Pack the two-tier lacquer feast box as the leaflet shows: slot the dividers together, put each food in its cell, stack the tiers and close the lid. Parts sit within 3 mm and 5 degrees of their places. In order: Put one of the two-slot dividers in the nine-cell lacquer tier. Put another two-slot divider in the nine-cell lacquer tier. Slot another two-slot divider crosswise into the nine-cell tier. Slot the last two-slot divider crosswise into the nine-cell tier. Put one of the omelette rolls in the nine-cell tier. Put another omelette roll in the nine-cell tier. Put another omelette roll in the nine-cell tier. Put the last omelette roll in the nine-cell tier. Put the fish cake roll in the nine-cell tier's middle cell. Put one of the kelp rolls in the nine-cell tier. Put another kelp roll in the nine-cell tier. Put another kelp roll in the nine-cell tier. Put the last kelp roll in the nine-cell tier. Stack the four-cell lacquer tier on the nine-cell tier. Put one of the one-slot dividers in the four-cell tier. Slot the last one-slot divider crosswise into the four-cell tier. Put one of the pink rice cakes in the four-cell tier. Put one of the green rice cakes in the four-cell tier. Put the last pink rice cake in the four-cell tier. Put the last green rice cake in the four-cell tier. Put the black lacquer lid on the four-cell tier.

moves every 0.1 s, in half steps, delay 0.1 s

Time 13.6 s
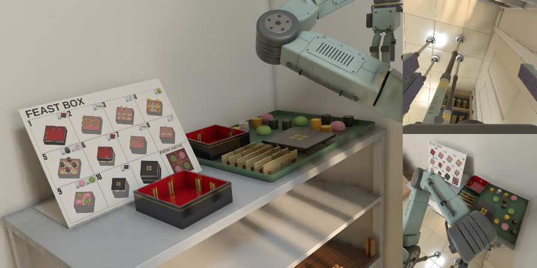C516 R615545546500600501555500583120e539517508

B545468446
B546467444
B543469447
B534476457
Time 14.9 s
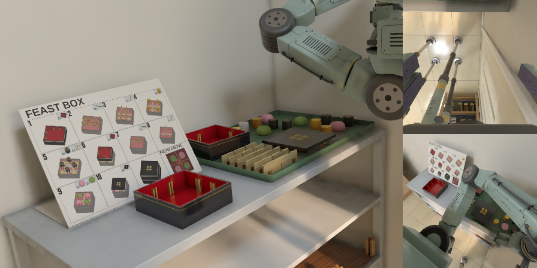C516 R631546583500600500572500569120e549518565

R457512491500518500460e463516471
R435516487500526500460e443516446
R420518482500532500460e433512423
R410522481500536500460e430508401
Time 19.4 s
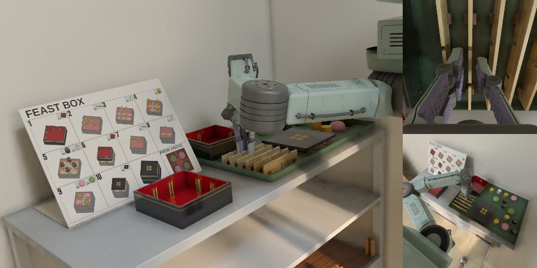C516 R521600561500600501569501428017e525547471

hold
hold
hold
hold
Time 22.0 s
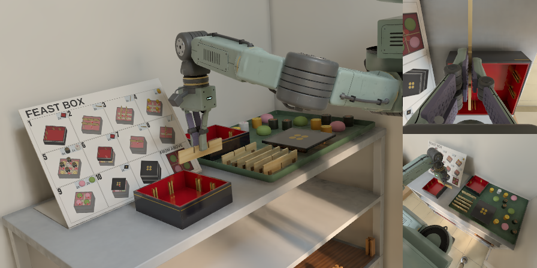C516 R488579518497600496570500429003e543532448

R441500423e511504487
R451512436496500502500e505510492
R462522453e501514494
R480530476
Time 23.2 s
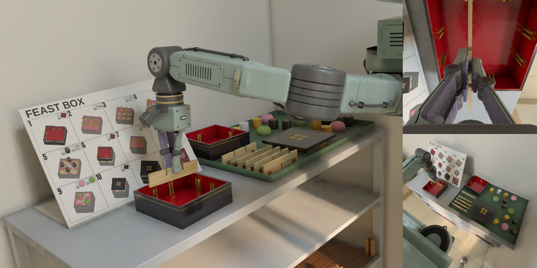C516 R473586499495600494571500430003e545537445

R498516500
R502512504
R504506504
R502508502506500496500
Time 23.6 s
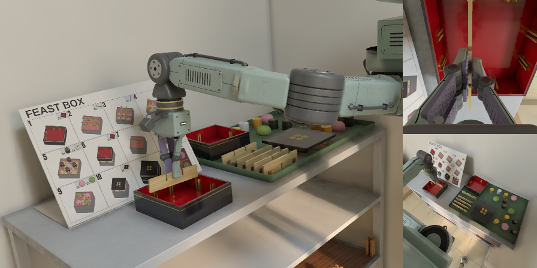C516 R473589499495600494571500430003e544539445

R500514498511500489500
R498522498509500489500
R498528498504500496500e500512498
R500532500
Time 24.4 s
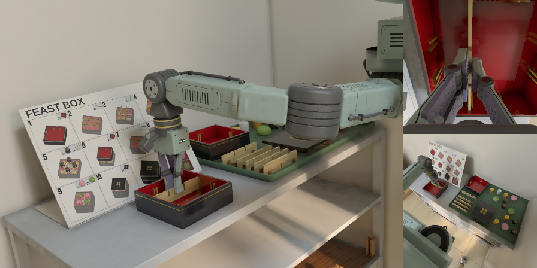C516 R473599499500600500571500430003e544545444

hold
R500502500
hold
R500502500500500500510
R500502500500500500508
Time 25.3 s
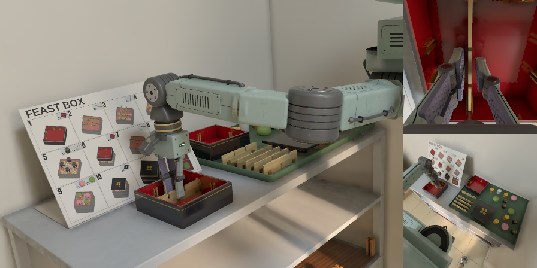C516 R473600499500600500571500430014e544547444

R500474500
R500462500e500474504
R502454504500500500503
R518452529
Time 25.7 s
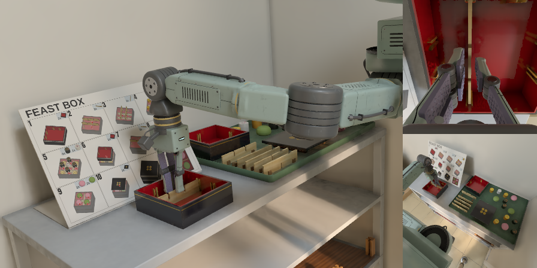C516 R473596499500600500571500430014e544544444

R537458555
R548470576e491478515
R553482584e488478519
R558490590500502500500e482482526
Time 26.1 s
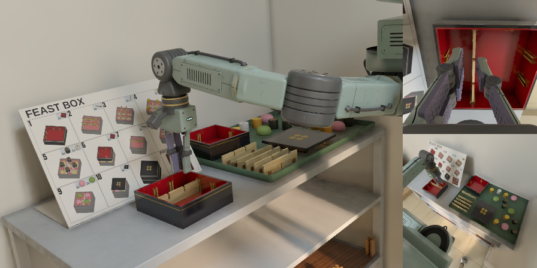C516 R479587509500600500571500430017e543539446

R560494589e478490528
R558496590e477488532
R558498590
R560498589
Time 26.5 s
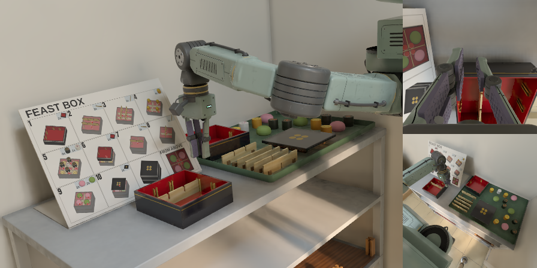C516 R491585528499600500570500429017e539536452

R558498590e470488547
R558500592500502500500e468484555
R558502590e469486559
R557506588e469492561
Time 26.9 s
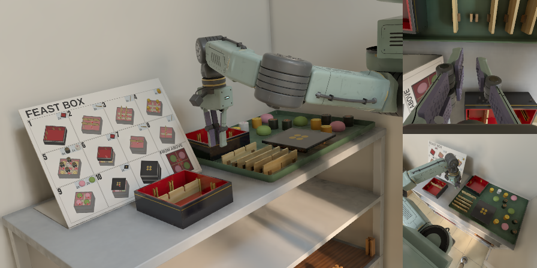C516 R503585546499600499570500429017e532533462

R553510580502500498500e473494558
R546520568502502498500e476500552
R532528552
R516532527
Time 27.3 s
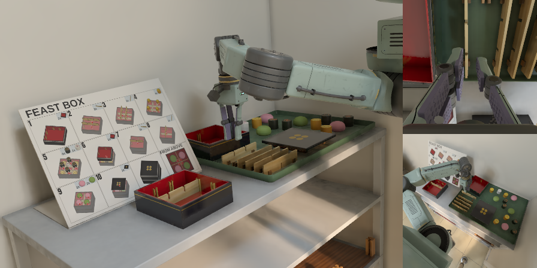C516 R514588563500600499570500428017e526532474

R507528509
R500516500
hold
hold
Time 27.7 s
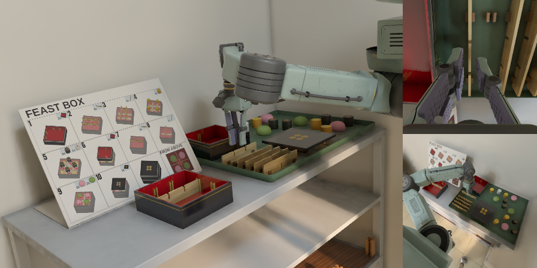C516 R516593567500600500569500428017e525534477

R500500500
R500502500
R500516500
R500532500
R500536500
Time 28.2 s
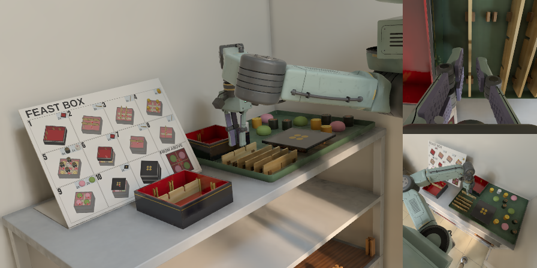C516 R516594567500600500569500428017e524535477

R500528500e498510498
R500516500e500502498
R500506500e500500500
Re500500500
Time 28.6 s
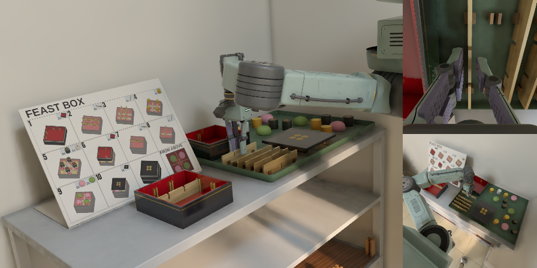C516 R516600567500600500569500428017e524537477

R500500500502500500483
hold
R500500500500500500500
hold
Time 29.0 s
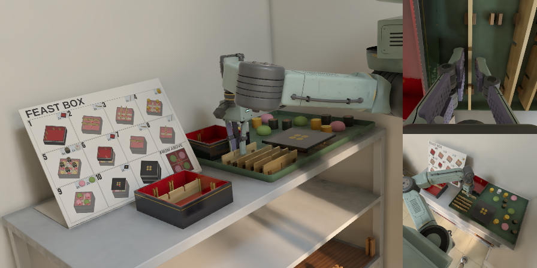C516 R516600567500600501569501428010e524538476

hold
hold
hold
hold
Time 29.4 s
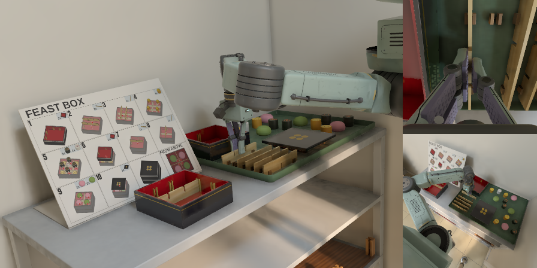C516 R516600567500600500569500428003e524538476

hold
hold
R500486500
R500472500
R500458500
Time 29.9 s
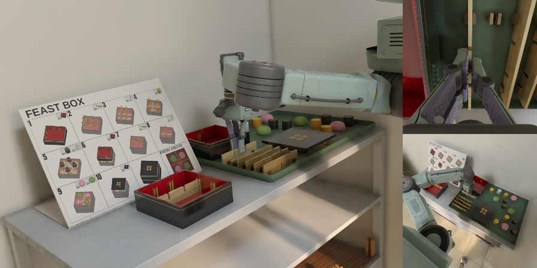C516 R516599567500600500569500428003e524537476

R498452494e508476495
R485448467e518472474
R471452438498500502500e528478450
R461462415498498502500e535492433
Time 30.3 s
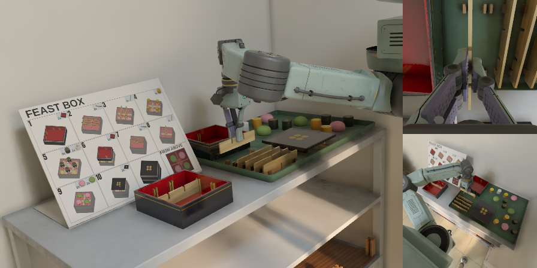C516 R514589562499600500569501428003e526533474

R456472405e538498431
R454480399496498500500e542500428
R456484399496500502500e543502434
R456488399496500502500e541504442
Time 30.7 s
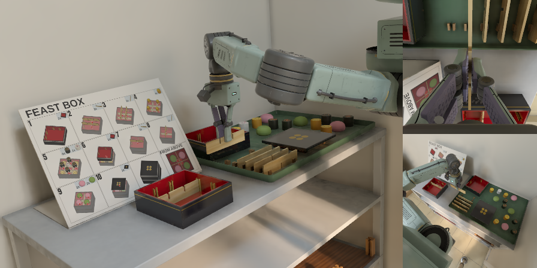C516 R505583542498600499570500429003e534532460

R454488399496500502500e542504446
R454488399496498502500e540504453
R454488399e539506457
R454490399496500502500e537506461
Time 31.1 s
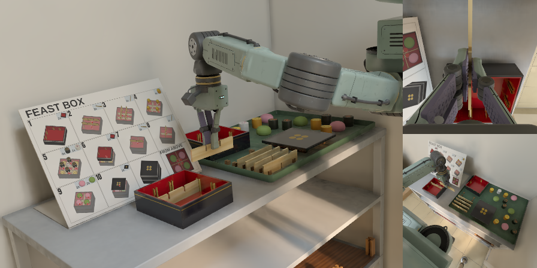C516 R496580521497600497570500429003e543533448

R456492401496500502500e535506465
R456496399496498504500e534506469
R456500405e528508474
R464512423e520510480
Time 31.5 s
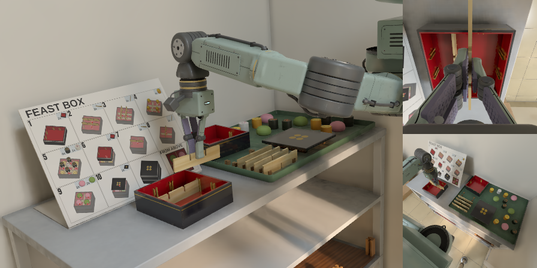C516 R486579500495600496571500429003e551535440

R473524442498500502500
R485530467
R495526490
R500516500498500500500
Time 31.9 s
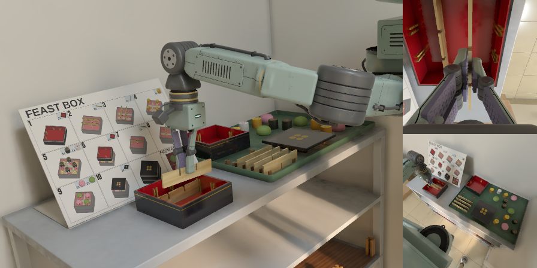C516 R482583490494600495571500429003e554538437

R500506502
hold
hold
R500506500
R502512502
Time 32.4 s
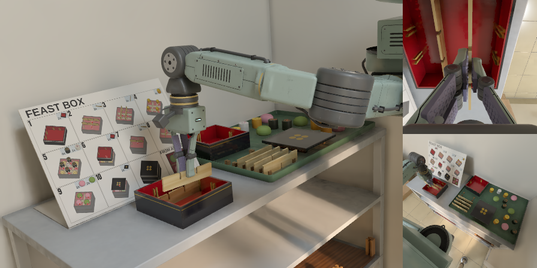C516 R482585490494600494571500430003e554539437

R502516502
R500516502
R502512502
R504508504502500500500
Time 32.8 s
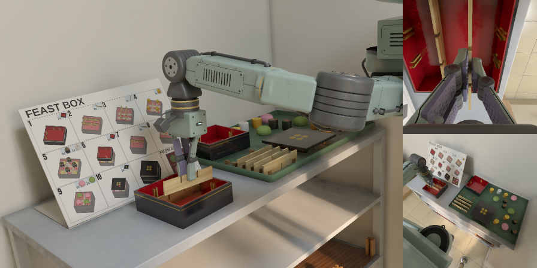C516 R482588490494600494571500430003e554540436

R502510502507500493500
R498514498511500489500
R496522498509500491500e496514500
R500526498
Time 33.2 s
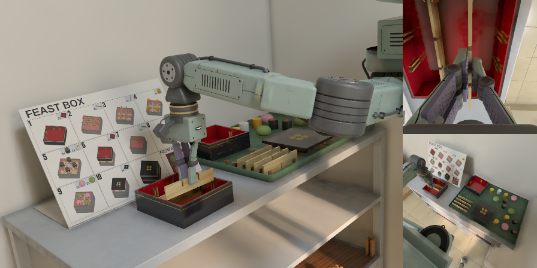C516 R482590491499600499571500430003e553543436

R500530500
R500536500
R500534500
R500528500
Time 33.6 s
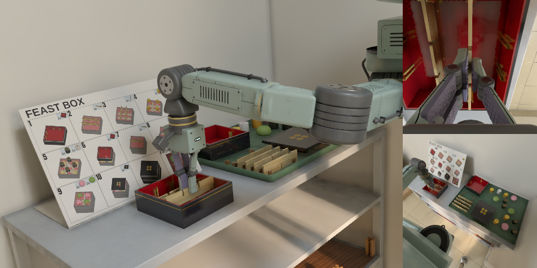C516 R482596490500600500571500430003e553546436

R500514500
R500506500
hold
hold
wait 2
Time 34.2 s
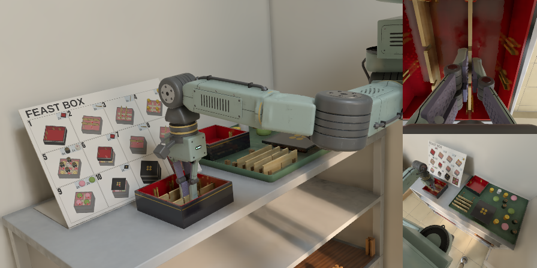C516 R482600490500600501571500430003e553548435

R500500498
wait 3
R500500500500500500510
R500500500500500500508
hold
hold
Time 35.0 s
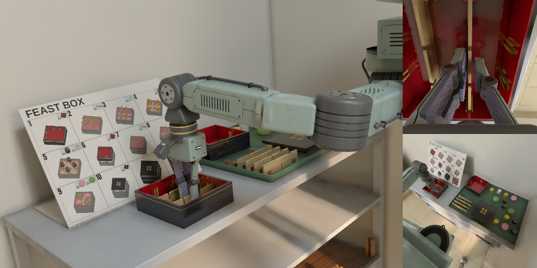C516 R482600490500600501571500430013e553549435

R500494500
R500482500
R500466500e498476504
R500456500
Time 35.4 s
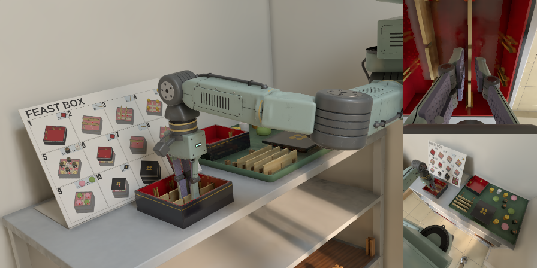C516 R482598490500600501571500430014e553548435

R511452513500500500503
R531456538
R549464560e499474506
R560478571498502500500e497474508
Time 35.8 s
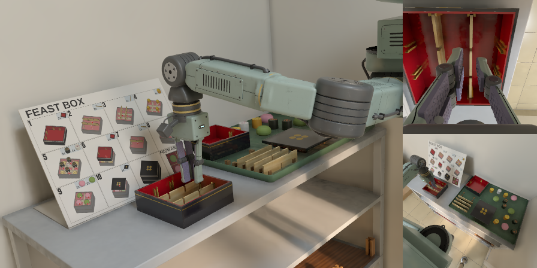C516 R486588495500600501571501430017e553543436

R562488575e491484511
R567492581e485492513
R567494581502500498500e481490518
R567496581502502498500e478488522
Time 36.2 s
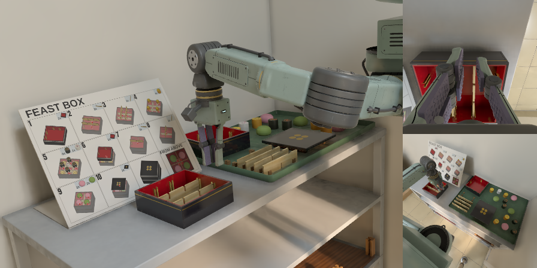C516 R499586511499600499570500429017e552539438

R567498581e474482528
R565500579e471482533
R565500579e467484537
R565500579e464484545
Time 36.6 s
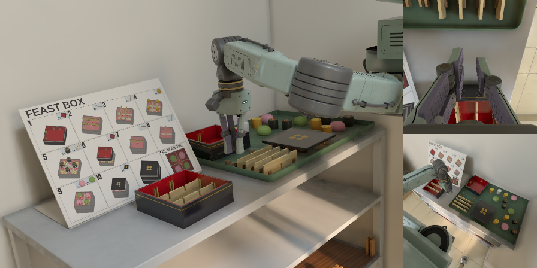C516 R513585528499600500570500428017e547535444

R565504579500502498500e462482549
R565508577e460484553
R556514566e464490549
R544524553e469498541
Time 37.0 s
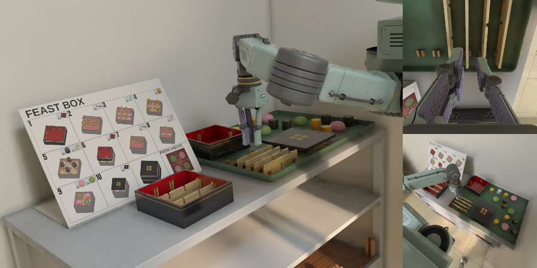C516 R526586544500600499569499428017e539531454

R529530536e480502526
R513532517
R502522504
hold
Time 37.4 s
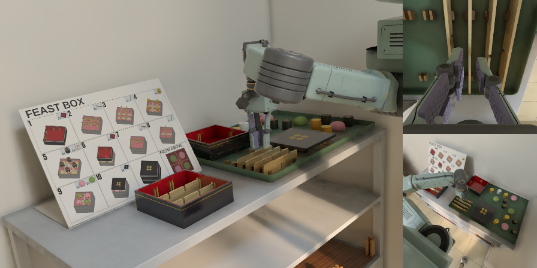C516 R532592550500600499569499428017e534531460

hold
hold
R498518500
R498534500502500500500
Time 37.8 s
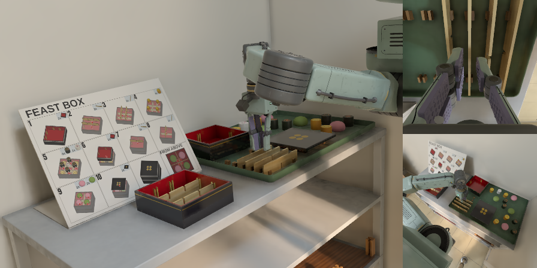C516 R532593550500600500569500428017e534532460

R500538500
R500530498
R500518500
R500506500
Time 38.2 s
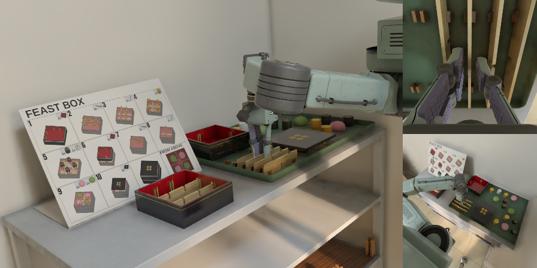C516 R531600550501600500569500428017e533536460

hold
R500500500500500502483
hold
R500500500500500500500
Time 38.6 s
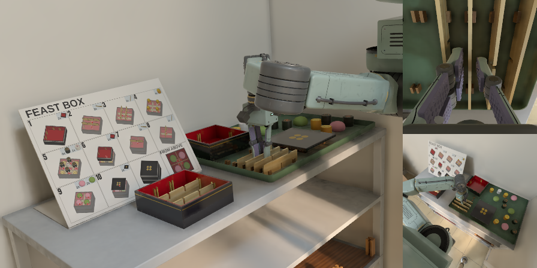C516 R531601550500600500569501428016e533536459

hold
hold
hold
hold
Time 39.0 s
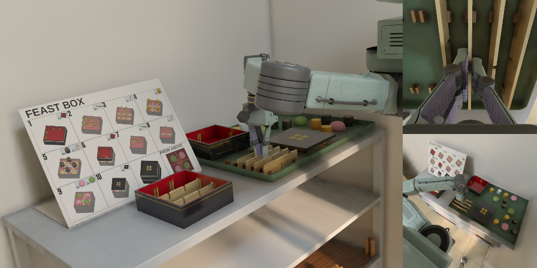C516 R531601550500600500569500428003e533536459

hold
hold
hold
R500486500
R500470500e506480500
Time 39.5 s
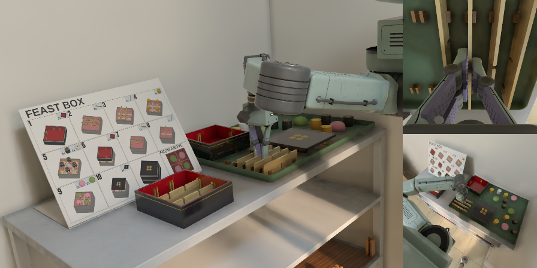C516 R531601550500600500569500428003e533536459

R500456500
R498452498500498500500
R485454487500484500500
R472460472498468500500
